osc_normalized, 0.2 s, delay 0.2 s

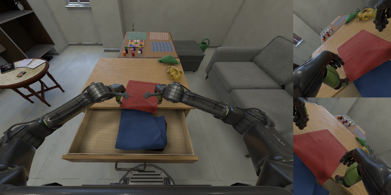R 502 -66 845, 11 5 -99, 98 14 12, 42, tips 15 18 124, 21 75 126, 4 75 125, -12 76 122, -28 77 109. L 501 144 845, 11 -5 -99, -98 17 -11, 42, tips 15 -18 124, 21 -76 125, 4 -75 125, -13 -76 122, -27 -78 109. Base. Head 0 50. Camera 99 1 1334, 64 0 -77, 0 -100 0

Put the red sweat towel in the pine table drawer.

[0.091, 0.002, 0.020, -0.001, 0.032, -0.015, 0.11, 0.000, 0.000, 0.000, 0.000, 0.000, 0.000, 0.000, 0.000, 0.000, 0.000, 0.000, 0.000, 0.000, 0.000, 0.000, 0.092, -0.006, 0.020, -0.001, 0.012, 0.012, 0.12, 0.000, 0.000, 0.000, 0.000, 0.000, 0.000, 0.000, 0.000, 0.000, 0.000, 0.000, 0.000, 0.000, 0.000, 0.000, 0.000, 0.000, 0.000, 0.000, 0.000]
